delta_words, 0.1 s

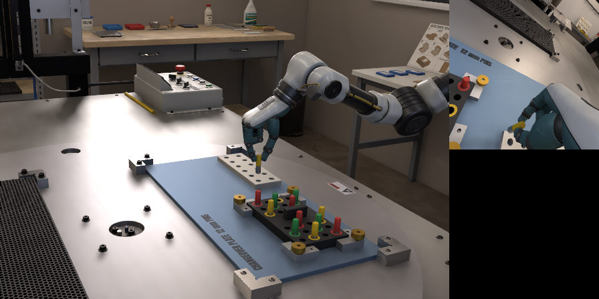R 93 439 1215, -1 100 0, -98 -1 -20, 1, tips 15 35 124, 16 57 125, 6 45 63, -10 42 57, -22 41 52. Base. Camera 533, 1 33 94, 100 -4 0

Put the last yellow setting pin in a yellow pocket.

R right 22 near 55 tipaway 0 close 1t501510497i502491497m500500500r500501499l500501499 B500500500
